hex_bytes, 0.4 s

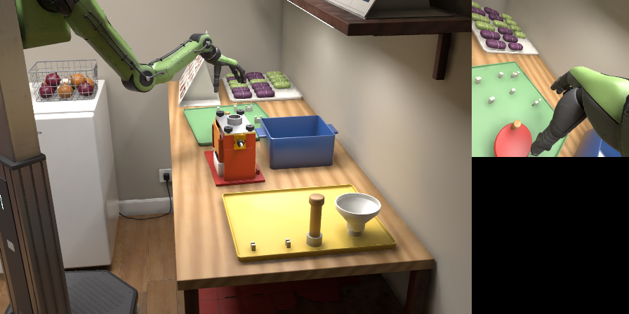R -33 571 1980, 13 99 6, 77 -14 62, 96, tips 15 -12 123, 21 106 124, 4 107 125, -12 106 122. Base. Camera 763, 0 40 91, 100 1 0

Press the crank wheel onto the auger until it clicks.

88E6F2BCC97F838816000800800800800800800800800800800800800800800800
